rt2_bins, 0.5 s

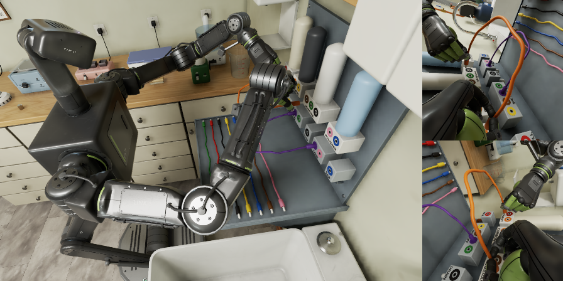R 618 -28 247, 62 0 -78, 0 100 0, 0, tips 18 35 107, 20 51 109, 6 46 62, -11 43 55, -22 42 51. L 630 162 222, 59 0 -80, 0 100 1, 0, tips 18 -36 107, 19 -51 109, 6 -45 62, -10 -44 55, -22 -42 50. Base. Camera 363 -544 676, 2 70 -72, 99 -12 -9

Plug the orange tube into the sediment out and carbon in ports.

0 128 128 128 128 128 128 254 128 128 128 128 128 128 128 128 128 128 128 128 128 128 128 132 128 129 128 128 128 255 128 128 128 128 128 128 128 128 128 127 129 128 128 128 128 128 128 128
